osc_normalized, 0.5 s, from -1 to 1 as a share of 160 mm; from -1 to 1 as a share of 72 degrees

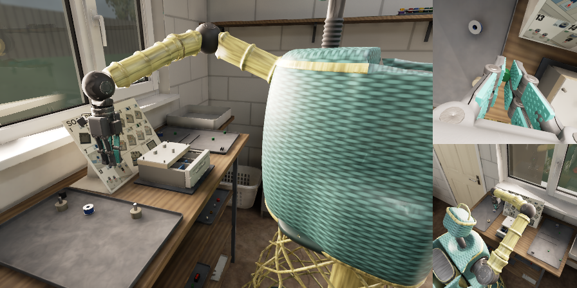R 589 334 1058, 1 0 -100, 27 -96 0, 11. Base. Camera -110 729 1397, 54 -76 -37, -81 -58 -1

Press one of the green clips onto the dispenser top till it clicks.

[-0.281, -0.688, 0.017, 0.000, 0.000, 0.000, 1.00, 0.000, 0.000, 0.000]
